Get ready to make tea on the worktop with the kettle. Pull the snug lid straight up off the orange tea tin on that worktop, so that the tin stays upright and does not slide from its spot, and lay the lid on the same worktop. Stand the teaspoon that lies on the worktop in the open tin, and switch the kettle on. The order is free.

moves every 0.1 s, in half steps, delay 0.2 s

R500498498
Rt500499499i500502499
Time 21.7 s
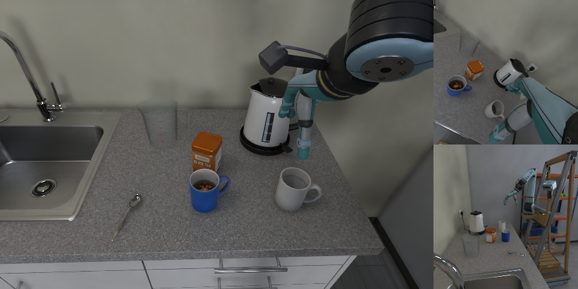C541 R535570342500600500496500600096t515488623i521606624m504606625r487607622l472604602e613488262

Rt500492497i500509496m500505498r500503499
Rt499485492i500517490m500514492r500509495l499505497
Rt501480487i500522484m500516489r500515490l499511492
Rt501483487i500517487m500515488r500517488l498518484
Rt499491492i500510491m500509492r500511491l499513488
Rt500495495i500504495m500508493r500508494
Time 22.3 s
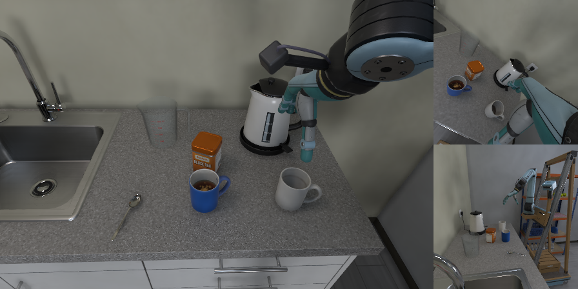C541 R535570342500600500496500600096t515474616i521620617m504618618r487615617l471609599e613488262

Rt500499497m500505496r500506495l499504495
Rt500499498
R498500500r500502498
R488508497497498503500
R474520498494496509500
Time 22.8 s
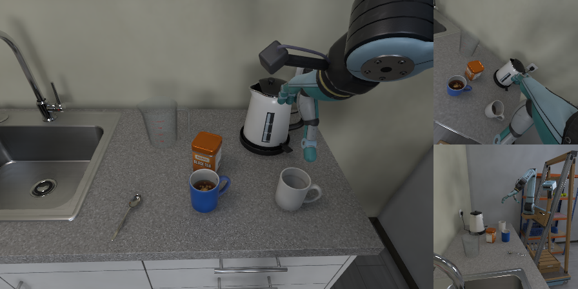C541 R535570342500600500496500600096t515464607i521629607m504630608r487630606l470623586e613488262

R453534497488492516500
R433546496482488522500
R412556497478488530500
R397562502478488538500
R385564509478490546500
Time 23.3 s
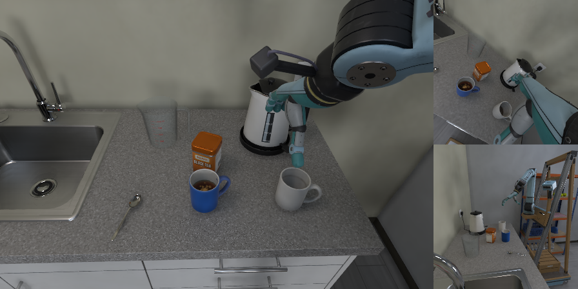C541 R529575341493600494492505600096t515464606i521629607m504631608r487631605l469624585e610488265

R380564520479494553500
R380560537484502558500
R386556554489510561500
R401550577495520563500
R421548596500528560500
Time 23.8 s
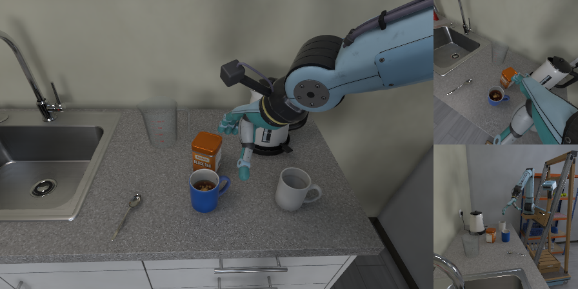C541 R505588343465591478482517597096t515464606i521629607m504631608r487631605l469624585e596490278

R446546612505536555500e446542604
R472548623511544548500e451546601
R499550630515550541500e458548597
R523552625517552531500e464550590
R542552615518552521500e470548581
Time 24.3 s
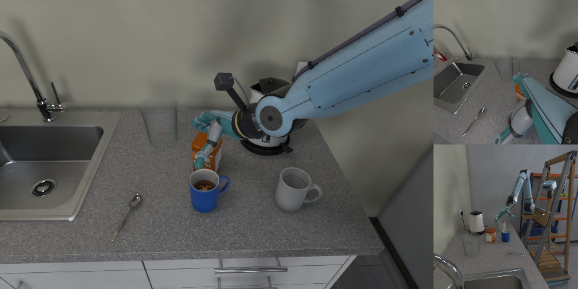C541 R488596359432572484491513599096t515464606i521629607m504631608r487631605l469624585e584497297

R550550599515548514500e475544570
R552544581513542507500e480538557
R547536561511534505500e485532544
R536524540508524502500e490522531
R521514522
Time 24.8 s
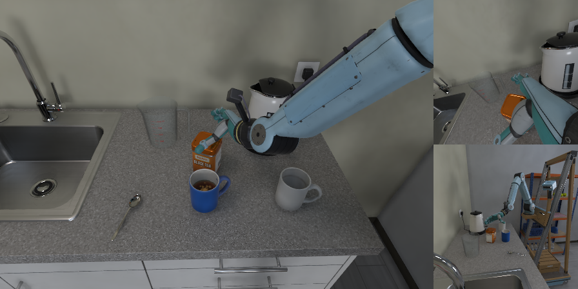C541 R492606384420558517523504597096t515464606i521629607m504631608r487631605l469624585e578506313

hold
hold
hold
hold
hold
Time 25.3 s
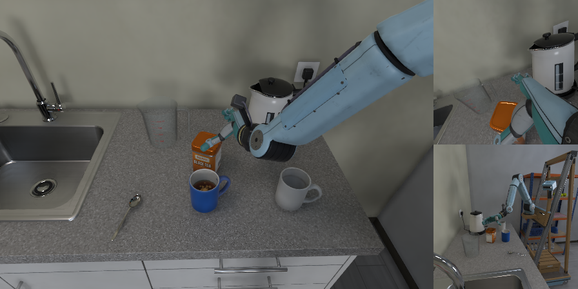C541 R498611392423556530536500593096t515464606i521629607m504631608r487631605l469624585e577509317

hold
R501496496
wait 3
R500500498m500500501r500499500l501499501
R500514498t500504504i500496504m500496504r500496504l502496505
R500532498t500507507i500493506m500492506r500493506l502494507
R500546498t500510508i500490508m500490508r500490508l501492508
R500552498t500510508i500489508m500489508r500489508l501495505
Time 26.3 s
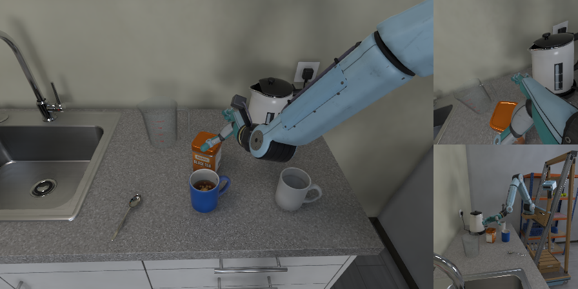C541 R498611392423556530536500593096t515464607i521629608m504630609r487629605l471621588e576509317

R500552500t500509505i500490507m500490507r500490507l500495504
R500550500t500506503i500496503m500495503r500496503l500496503
R498544500t500505502i500497502m500497502r500497502
R499538498t500501501i500497501m500498500
R500532498t500495497i500500501m500499500r500499501
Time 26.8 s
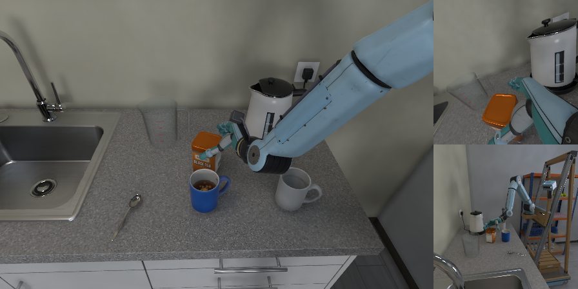C541 R498621392423556530536500593096t515478617i521614619m504615620r487615617l472612597e573515324

R501530496t500497499i500500501m500499501
R500528498t500503501i500501500m500502500
R500526498t500514505i500493502m500498501
R500520498t500500499i500499500m500500501
Rt500498500m500501500
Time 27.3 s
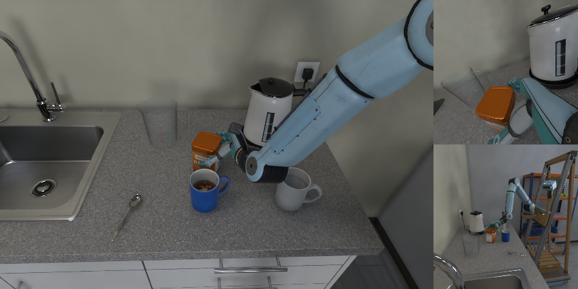C541 R497629392423556530536500593096t515478618i521614620m504614621r487614618l472611598e570520328

Rt500504501i500498501m500498501
Rt500516504i500491503m500494501
Rt501519504i500490503m500493501
Rt501492498i500505498m500502499
Rt500489498i500505499m500501501r500496502l500496503
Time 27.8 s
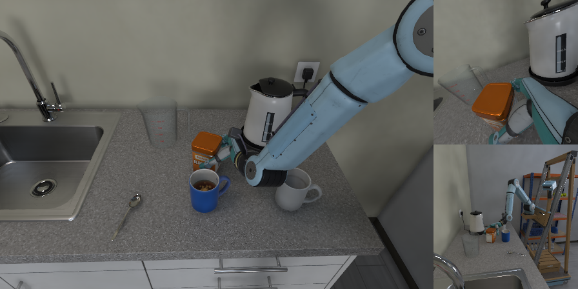C541 R497631392423556530536500593096t515489621i521608622m504611622r487614618l472611598e570522330

Rt500493500i500501501m500497503r500492504l500493505
Rt500505503i500493504m500491503r500490504l500492506
Rt500509503i500490503m500489502r500489502l501492505
Rt500510502i500490502m500490501r500489500l501492504
Rt500498499i500491500m500490500r500489500l500492504
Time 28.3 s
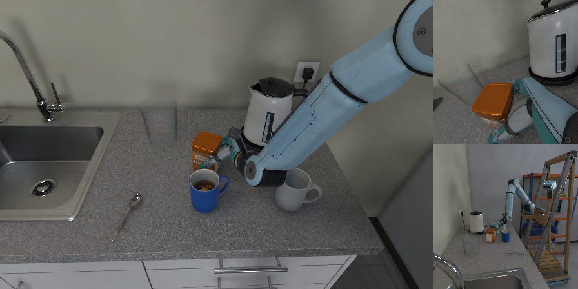C541 R497631392423556530536500593096t515487623i521607624m504606625r488607621l472605602e570522330

Rt500492498i500492500m500490500r500490500l500492504
Ri500491500m500489500r500490500l500493503
Ri500490500m500489500r500489500l500492502
Ri500489500m500494500r500495500l500493501
Rt500505502i500501500m500501500r500497500l500496500
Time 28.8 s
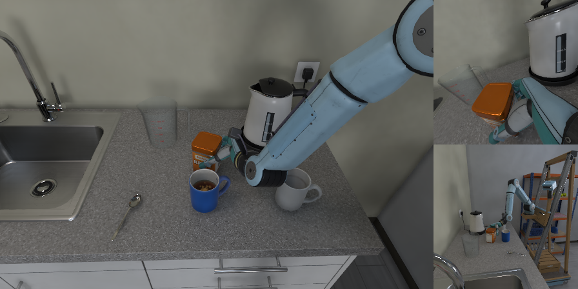C541 R497631392423556530536500593088t515487623i521591625m504589625r488590621l472592608e570522330

Rt500517504i500498500m500500499
Rt501529505i500492500m500496499
Rt501537503i500482499m500489499r500497500l500498500
Ri500481498m500488498
Rt501528501i500478497m500485498r500494500l500496500
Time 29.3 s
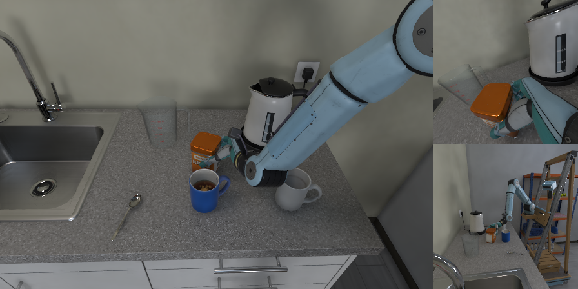C541 R497631392423556530536500593072t515498626i521585626m504585625r488583621l472585609e569522330

R500500498499502498500
R500500498496502491500i499478497
R500502498494500484500r500495499
R500502498491500479500
R502504499489500477500
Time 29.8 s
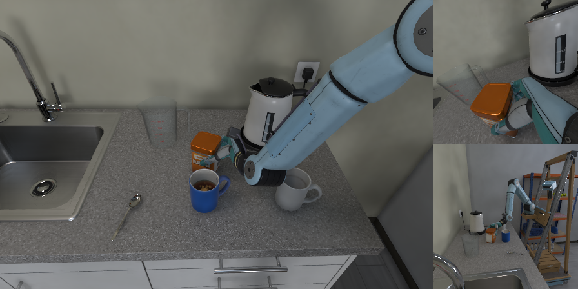C541 R497631392424558530536500593069t515501626i521584626m504585626r487582622l472581609e569522329

R500504498489500479500t498528500r501495500
R501504496492500484500
hold
R501504496495500495500
hold
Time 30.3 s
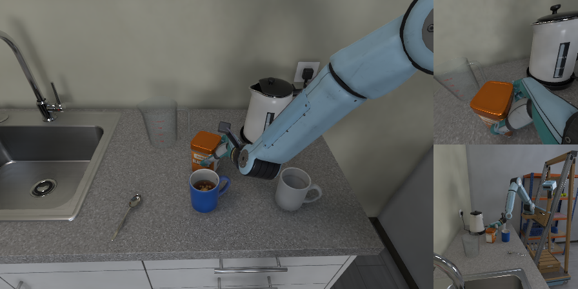C541 R498632392432568527536499593068t517501626i522584626m504584626r488580622l472581609e567519324

hold
hold
R500498498500500500500t497528500
hold
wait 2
R500498498500500500500
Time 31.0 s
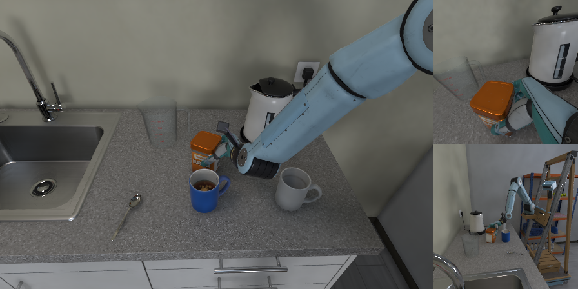C541 R498632392434570527536498593068t515501626i521584626m504584626r488580622l472581609e566518323

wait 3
Rt498520501i499485498m501491498r500497500
R502502499496500499500t499506501i500496500m500497500r500499500
R503504497494500499500t500499500i500501500m500501500r500501500
Rl500501500
Ri500501500m500501500r500501500l500502500
Rt500501500m500501500r500501500
R500498500t500498500i500503500m500503500r500504500l500504500
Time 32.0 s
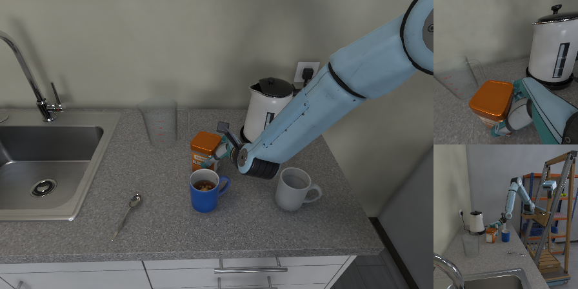C541 R498632391434570526536499593073t515498626i522586625m504585626r488582622l472581609e566518323

Rt500491498i500510500m500509500r500509500l501506500
Rt500484494i499516499m500515499r500515500l501511498
Rt501480490i499516498m500518499r500516500l500514495
Rt500484491i500513496m500516497r500519497l499517492
Rt500494496
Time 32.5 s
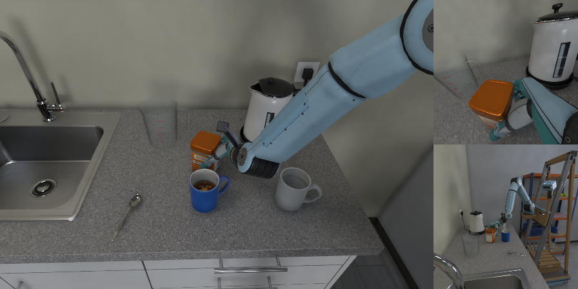C541 R498633392434571526536500593091t515489623i521597626m504595626r488591622l473590609e566518323

Rt500501500r500508498l500508495
Rt502502502
hold
Rt501501501l500501499
Rt498503501
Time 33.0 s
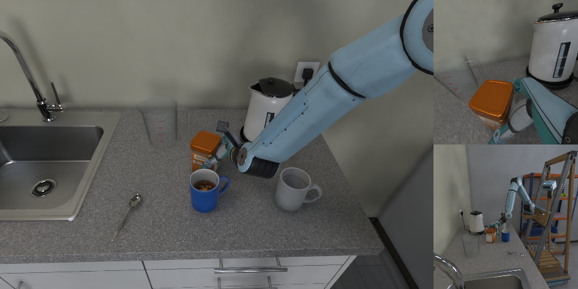C541 R498633392434571526536500593096t516477617i521609622m504610623r488611619l472607600e566518323

Rt498504501
Rt499504502
Rt500503501
Rt500503501
Rt500502501
hold
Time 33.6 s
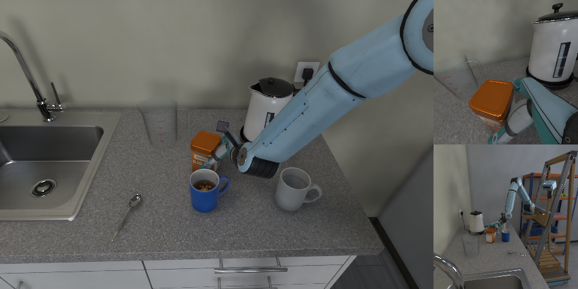C541 R498633392434571526536500593096t515484620i521609622m504610623r488611620l472608599e566518323

hold
R503498497
hold
R505496497
R502486499497500495500
R500476500496500491500
R498468500495500486500
R500466498494500484500
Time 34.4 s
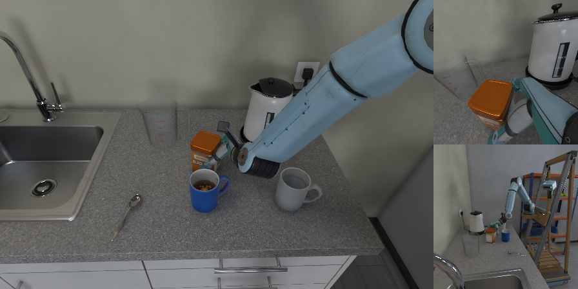C541 R499632392434571526536500593096t515484621i521609622m504610623r488611620l472608599e567518323

R500466498494500482500
R498468500493500480500
R494470501490500475500
R487472501489500470500
R483474504487500468500
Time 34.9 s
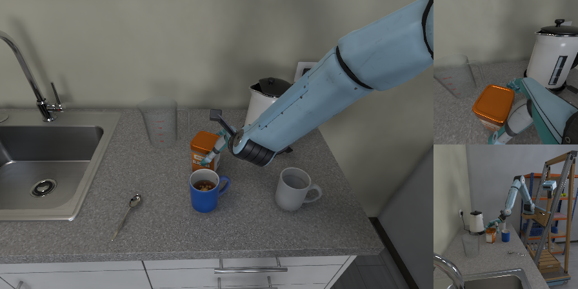C541 R499627392443579523536500593096t515484621i521610622m504611623r488611620l472608599e565513315

R481474503487500468500
R481478503486500466500
R483480502486500466500
R483482502484498463500
R485484501485498468500
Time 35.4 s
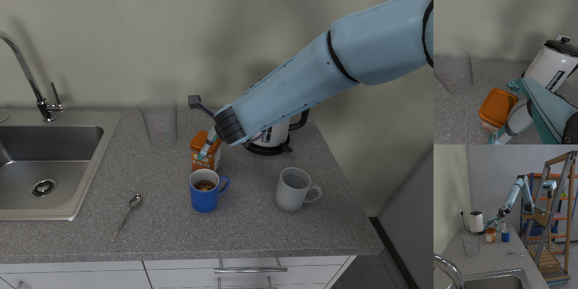C541 R497622393459590517537499593096t515484621i521610622m504611623r488611620l472608599e560513309

R490488500489498477500
hold
R499496498497500495500
hold
R500496498
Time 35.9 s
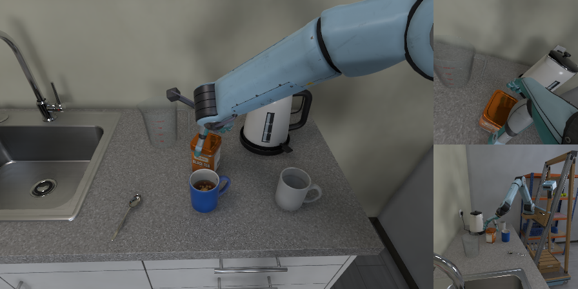C541 R494620393480598508536500593096t515484621i521610622m504611623r488611620l472608599e560516314

Ri500502499r500499500l500499501
Rt500504502i500499501m500497502r500496502l500496503
Rt500507503i500495503m500493502r500492502l500494504
Rt500509503i500491504m500490502r500490502l500492505
Rt500510502i500489503m500489501r500489501l500493504
Rt500508501i500491502m500490501r500490500l500495503
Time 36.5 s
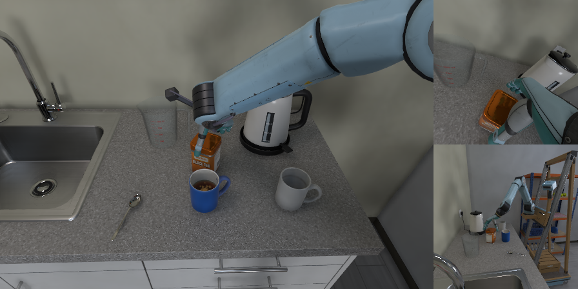C541 R494620393481598508536500593096t515487622i521609622m504608624r488607621l472604602e560516315

Rt500504500i500492500m500490500r500490500l500495502
Rt500503500i500492500m500495500r500496500l500496502
Rt500505500i500491500m500495500r500496500l500495502
Rt500501500i500496500m500495500r500497500l500496501
Rt500507501m500498500r500496500
